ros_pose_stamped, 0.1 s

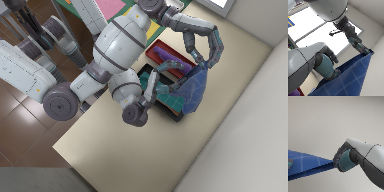R 741 198 497, 75 -54 -38, 65 69 31, 0, tips 20 53 151, 29 67 154, 6 67 153. L 680 196 349, 60 79 14, 76 -51 -39, 28, tips 22 -33 153, 30 -82 155, 6 -82 154. Base. Camera 784 -165 1047, -21 27 -94, 78 63 0
right_pose: {position: {x: 0.7406, y: 0.1982, z: 0.4969}, orientation: {x: 0.385, y: 0.737, z: -0.078, w: 0.550}}
right_gripper: {position: 0.0000}
right_thumb: {thumb_x: 0.0201, thumb_y: 0.0526, thumb_z: 0.1509}
right_index: {index_x: 0.0294, index_y: 0.0673, index_z: 0.1538}
right_middle: {middle_x: 0.0062, middle_y: 0.0672, middle_z: 0.1529}
left_pose: {position: {x: 0.6798, y: 0.1958, z: 0.3490}, orientation: {x: -0.634, y: -0.165, z: -0.595, w: 0.466}}
left_gripper: {position: 0.0283}
left_thumb: {thumb_x: 0.0216, thumb_y: -0.0334, thumb_z: 0.1534}
left_index: {index_x: 0.0297, index_y: -0.0821, index_z: 0.1546}
left_middle: {middle_x: 0.0058, middle_y: -0.0822, middle_z: 0.1543}
base: {forward: 0.0000, left: 0.0000, turn_left: 0.000}

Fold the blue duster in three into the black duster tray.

right_thumb: {thumb_x: 0.0235, thumb_y: 0.0645, thumb_z: 0.1466}
right_index: {index_x: 0.0294, index_y: 0.0580, index_z: 0.1506}
right_middle: {middle_x: 0.0060, middle_y: 0.0642, middle_z: 0.1515}
left_pose: {position: {x: 0.6784, y: 0.1941, z: 0.3390}, orientation: {x: -0.635, y: -0.165, z: -0.598, w: 0.460}}
left_gripper: {position: 0.0281}
left_thumb: {thumb_x: 0.0215, thumb_y: -0.0336, thumb_z: 0.1534}
left_index: {index_x: 0.0297, index_y: -0.0824, index_z: 0.1547}
left_middle: {middle_x: 0.0058, middle_y: -0.0819, middle_z: 0.1543}
base: {forward: 0.0000, left: 0.0001, turn_left: 0.000}
